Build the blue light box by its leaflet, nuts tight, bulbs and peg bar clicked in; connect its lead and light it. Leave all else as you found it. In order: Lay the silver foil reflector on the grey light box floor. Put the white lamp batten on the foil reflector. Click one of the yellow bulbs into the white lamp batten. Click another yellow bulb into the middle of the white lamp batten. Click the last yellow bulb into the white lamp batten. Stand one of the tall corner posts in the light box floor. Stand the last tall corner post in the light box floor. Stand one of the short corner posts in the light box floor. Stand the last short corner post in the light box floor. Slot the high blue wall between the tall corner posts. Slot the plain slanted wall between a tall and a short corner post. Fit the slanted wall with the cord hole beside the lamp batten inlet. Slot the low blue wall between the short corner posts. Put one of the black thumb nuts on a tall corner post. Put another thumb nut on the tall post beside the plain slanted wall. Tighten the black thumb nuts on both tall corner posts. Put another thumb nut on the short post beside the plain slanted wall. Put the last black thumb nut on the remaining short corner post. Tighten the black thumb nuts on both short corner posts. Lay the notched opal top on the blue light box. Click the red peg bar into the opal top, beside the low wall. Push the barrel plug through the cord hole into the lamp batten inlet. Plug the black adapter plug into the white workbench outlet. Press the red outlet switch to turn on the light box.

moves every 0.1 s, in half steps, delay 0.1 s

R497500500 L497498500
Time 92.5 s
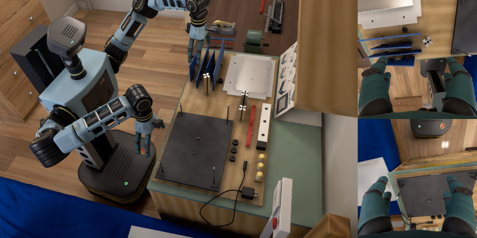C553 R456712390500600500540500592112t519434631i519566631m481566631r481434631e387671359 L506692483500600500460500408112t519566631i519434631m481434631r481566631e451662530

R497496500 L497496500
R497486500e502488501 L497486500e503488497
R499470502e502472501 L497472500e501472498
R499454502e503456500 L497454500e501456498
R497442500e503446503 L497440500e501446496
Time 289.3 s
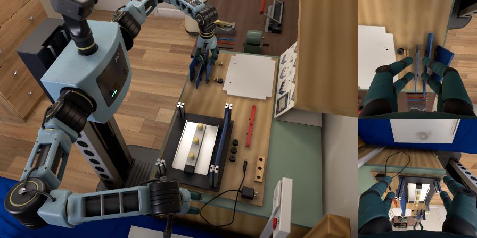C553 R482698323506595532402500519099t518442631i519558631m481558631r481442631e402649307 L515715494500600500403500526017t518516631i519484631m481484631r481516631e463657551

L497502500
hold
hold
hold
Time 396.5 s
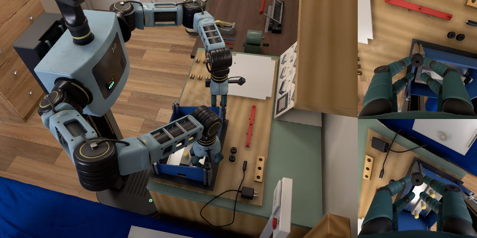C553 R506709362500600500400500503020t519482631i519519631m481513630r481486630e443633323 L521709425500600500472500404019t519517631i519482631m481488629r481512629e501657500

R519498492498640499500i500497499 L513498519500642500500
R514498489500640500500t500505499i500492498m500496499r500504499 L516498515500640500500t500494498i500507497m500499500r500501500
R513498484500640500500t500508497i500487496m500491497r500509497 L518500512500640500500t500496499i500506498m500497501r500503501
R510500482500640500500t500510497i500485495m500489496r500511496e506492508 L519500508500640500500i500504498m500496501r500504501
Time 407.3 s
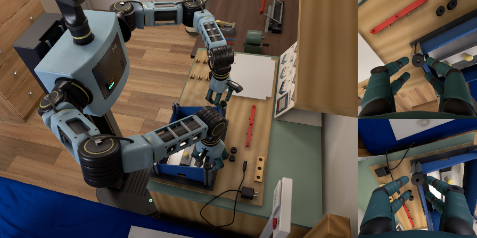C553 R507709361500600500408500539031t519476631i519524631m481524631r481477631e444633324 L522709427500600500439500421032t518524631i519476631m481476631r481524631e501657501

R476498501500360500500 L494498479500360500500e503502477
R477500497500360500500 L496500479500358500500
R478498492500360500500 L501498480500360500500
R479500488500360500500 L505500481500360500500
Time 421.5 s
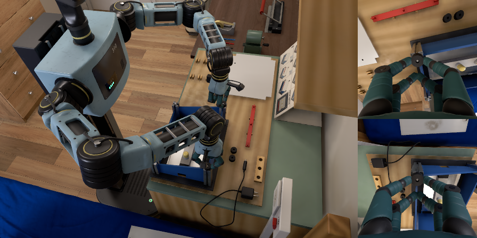C553 R507709362500600500404500528017t519484630i519517630m481504630r481495630e443633324 L521709427500600500448500414017t519517630i519483630m481495630r481505630e501658500

R504498498501540498500 L502498507498540499500
R504498498500540500500 L502498507498540499500
R504498498500540500500 L503498505500540500500
R504498498500540500500 L503498505500540500500
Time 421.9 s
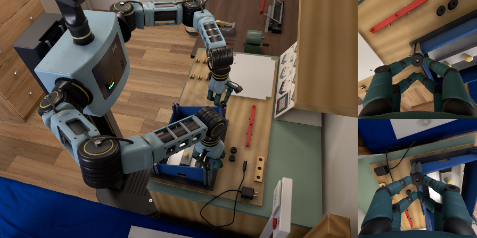C553 R508709361500600500413500549017t519484630i519517630m481504630r481495630e444633324 L522709427500600500430500429017t519517630i519484630m481495630r481505630e501657501

R504498498498540499500 L503498505500540500500
R503498497498540499500 L503498505500540500500
R503498497500540500500 L503498505500540500500
R503498497500540500500 L505498504500540500500
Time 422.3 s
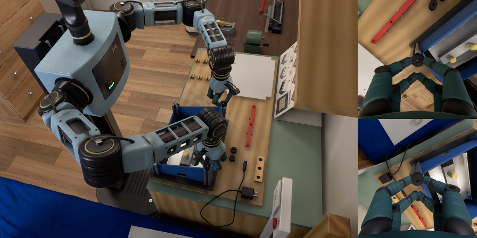C553 R509709360500600500428500569016t518484630i519517630m481504630r481495630e444633324 L523709428500600500414500448017t519517630i519484630m481495630r481505630e501657501

R503498497500540500500 L505498504500538500500
R501498498500532500500 L503498503500532500500
R501498498500524500500i499468481 L500498503498524499500
R500498500500518500500 L500498503498518499500
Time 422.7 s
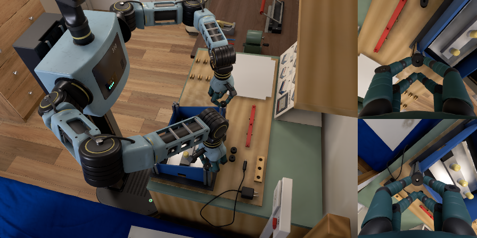C553 R509709360500600500441500581016t518484630i519517630m481504630r481495630e444633324 L524709428500600501407500464017t520517630i519484630m481495630r481505630e501657501

R500498500498516499500t501521491i499468481 L500498503500516500500
R498498499498516499500i499468481 L500498503500516500500
R498498499500514500500i499468481e503492505 L499498502500514500500
R498498499500514500500i499468481 L499498502500514500500
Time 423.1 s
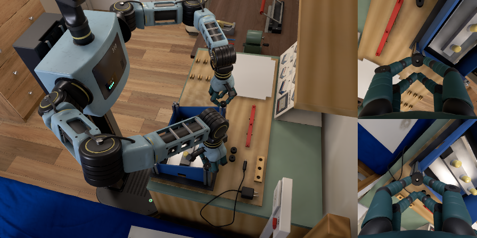C553 R510709360500600500448500585016t518484630i519517630m481504630r481495630e444633324 L524709429500600500404500472017t520517630i519484630m481495630r481505630e501656502

R498498499500514500500i498468481 L499498502500514500500
R498498499500516500500i498468481 L500498503500516500500i501532482
R498498499500516500500i498468481 L500498503500516500500i501532482
R498498499500516500500i498468481 L500498503500516500500i501532482
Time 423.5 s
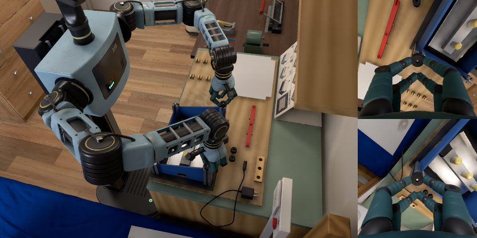C553 R510709359500600500454500589016t518484630i519517630m481504630r481495630e444632325 L525709429500600501402500480017t520517630i519484630m481495630r481505630e501656502

R498498499500514500500i498468481 L499498502498514499500i502532482
R498498499500514500500i498468481 L500498500498514499500i502532482
R498498499500516500500i498468481 L500498500499514502500i502532482
R498498499500516500500i498468481 L500498500499516502500i502532482
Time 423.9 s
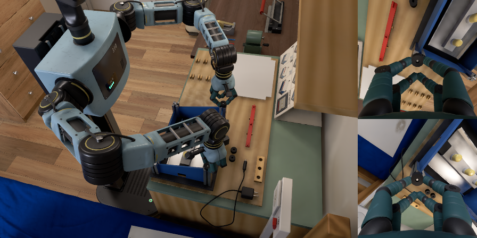C553 R510709359500600500462500592017t518484630i519516630m481504630r481495630e444632325 L525709429500600500401500488017t520517630i519484630m481495630r481505630e501656502

R498498499500516500500i498468481 L500498500500516500500i502532482
R498498499500516500500i498468481 L499498502500516500500i502532481
R498498499500516500500i498468481 L499498502500514500500i502532481
R497498500500498500500i498468481 L497498500500498500500i502532481
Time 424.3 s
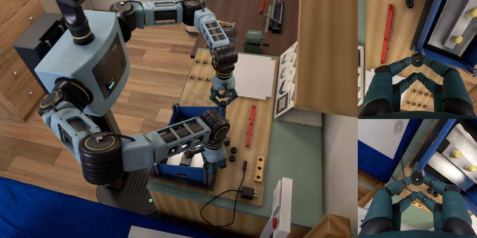C553 R510709359500600500468500595017t518484630i519517630m481504630r481495630e444632325 L525709429499600500400499495017t520517630i519484630m481495630r481505630e501656501

Ri497467481 Li502532481
Ri497467481 Li502532482
Ri497467481 Li503532482
Ri497467481 Li503532481
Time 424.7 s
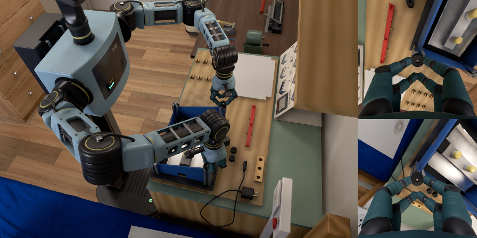C553 R510709359500600500466500594017t518484630i519517630m481504630r481495630e444632325 L525709429499600500400500492017t520517630i519484630m481495630r481505630e501656501

Ri497467481 L499498502500504500500i503532481
Ri497467481 L500498500500516500500i503532481
Ri497467481 L502498501500528500500i503532482
Ri497467481 L504498501500538500500i503532482
Ri497467481 L504498501500540500500i503532482
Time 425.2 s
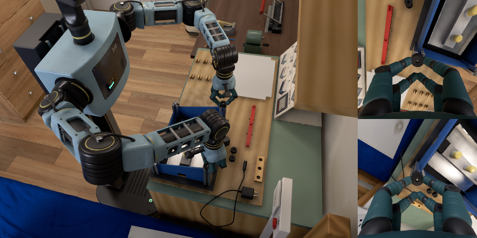C553 R510709359500600500466500594017t518484630i519517630m481504630r481495630e444632325 L525709429499600500400499498017t520517630i519484630m481495630r481505630e501656501

Ri497467481 L504498498498542499500i503532481
Ri496467481 L503498500498540499500i503532481
R497498500500500500500i496467481 L497498500500498500500i503532481
Ri496467481 Li504532481
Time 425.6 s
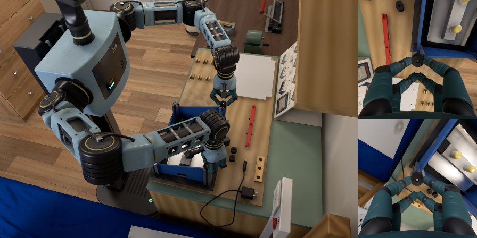C553 R510709359500600500466500594017t518484630i519517630m481504630r481495630e444632325 L527709429500600500402500522017t520517630i519484630m481495630r481505630e501656501

Ri496467481 Lt498479490i504532481
Ri496467481 Li504532481
Ri496467481 Li504532481
Ri496467481 Li504532481
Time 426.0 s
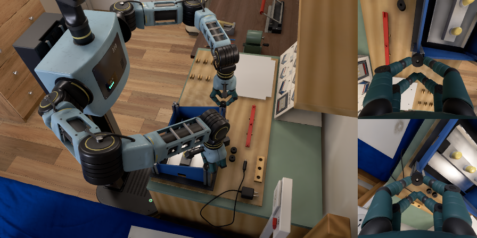C553 R510709359500600501465500594017t518484630i519517630m481504630r481495630e444632325 L526709429499600500401499513017t519517630i519484630m481495630r481505630e501656501

Ri496467481 L499498502500512500500i504532481
Ri496467480 L502498501500524500500i504532481
Ri496467480 L503498500500534500500i504532481
Ri496467480 L503498500500540500500i504532481
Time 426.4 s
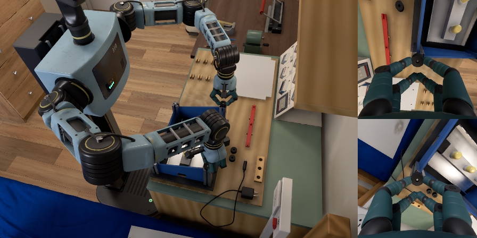C553 R510709359500600501465500594017t518484630i519517630m481504630r481495630e444632325 L527709429499600501402499520017t520517630i519484630m481495630r481505630e501656501

R497498500500500500500i495467480 L497498500500496500500i504532481
Ri495467480 Li505532481
Ri495467480 Li505532481
Ri495467480 Li505532481
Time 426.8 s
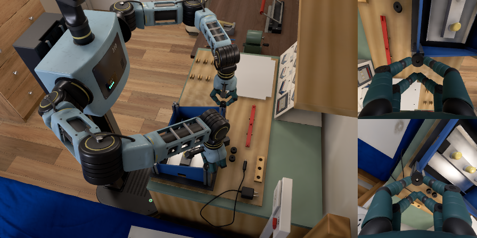C553 R510709359500600501465500594017t518484630i519517630m481504630r481495630e444632325 L527709429499600501402499521017t519517630i519484630m481495630r481505630e501656500

Ri495467480 Li505532481
Rt501516494i498474487m500476485r500524486 Lt499484494i502525488m500523486r500477486
R497498500500500500500t500505498i498491497m500491496r500509496 Lt500494498i502509497m500508496r500492496
R497498500500498500500t500499500i500501500m500501500r500499500 Lt500501500i500499500m500499500r500501500
Rt500497500i500503500m500503500r500497500 Lt500503500i500497500m500497500r500503500
Rt500495500i500505500m500505500r500495500 Lt500505500i500495500m500495500r500505500
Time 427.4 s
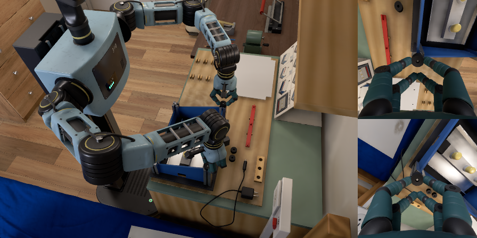C553 R510709359500600501464500593019t517482631i519518631m481506631r481493631e444632325 L527709429499600501402499520020t520518630i519483631m481494630r481506630e501656500

Rt501489500i500510500m500517500r500484500 Lt499510500i500490500m500484500r500516500
Rt501493500m500517500 Lt499507500i500492500m500484500r500516500
Rt501498500i500503500r500488500 Lt499501500i500497500m500488500r500512500
Ri500499500 Li500501500r500506500
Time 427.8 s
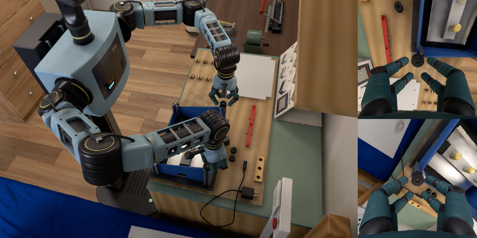C553 R510709359500600501464499593037t518473631i519526631m481519631r481481631e444632325 L527709428499600501402499521037t519527630i519474631m481481631r481519631e501656500

Lt500498501m500497501
Ri500498500
R499496502 L497496503
R499486502e503488503 L497486503e501486498
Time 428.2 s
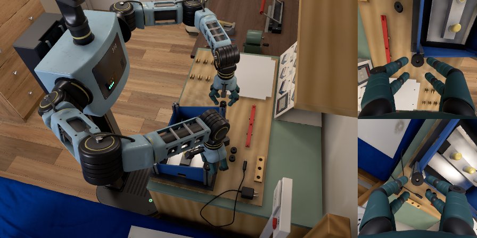C553 R510709359500600501464499593035t519475631i519525631m481525631r481475631e444632325 L527709428499600501402499521034t519525631i519475631m481475631r481524631e501656500

R499470502e503472503 L499470502e501470498
R497452500e502458501 L497452500e500456497
R496436502e500448500 L497438500e501448496
R496436502e502446501 L497438500e500446497
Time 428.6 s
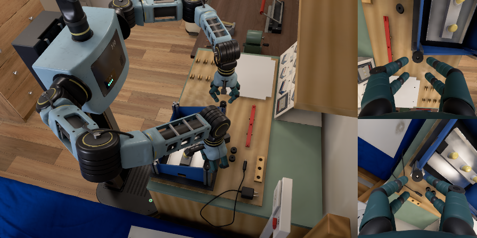C553 R510704359500600501464499593034t519475631i519525631m481525631r481475631e444628325 L527704429499600501402499521034t519525631i519475631m481475631r481524631e501652501

R499438502e502444501 L497438500e500444497
R499442502e503444503 L499440502e500444497
R499444502e503444503 L499442502e500444497
R497444500e503446503 L499444502e500444497
